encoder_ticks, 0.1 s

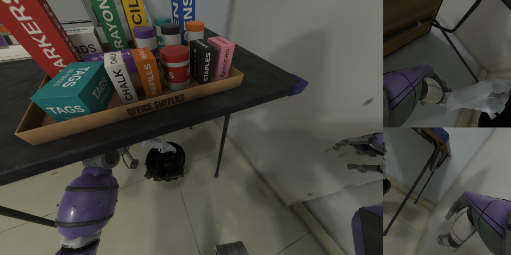R joints -3 32 72 125 93 -65 -34, 363 -470 574, 30 5 -95, 94 16 30, 24, tips 15 20 125, 15 74 126, 6 44 74, -10 40 66. L joints 53 12 -8 107 28 -48 -23, 651 120 443, 45 -11 -89, -77 46 -45, 0, tips 11 -43 125, 25 -47 125, 6 -53 127, -10 -43 56. Torso joints 40. Base. Head -11 50. Camera 278 -14 899, 63 -12 -77, -18 -98 0
2017,2408,2868,3471,3111,1305,1665,24,15,20,125,15,74,126,6,44,74,-10,40,66,2650,2184,1957,3270,2368,1503,1788,0,11,-43,125,25,-47,125,6,-53,127,-10,-43,56,40,0,0,2048,1928,2617

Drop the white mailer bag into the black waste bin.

2016,2408,2869,3471,3111,1304,1665,24,15,19,124,15,74,126,6,44,74,-10,40,66,2673,2196,1904,3250,2260,1462,1829,0,18,-76,111,19,-34,119,4,-35,117,-10,-42,56,40,0,0,2048,1928,2617
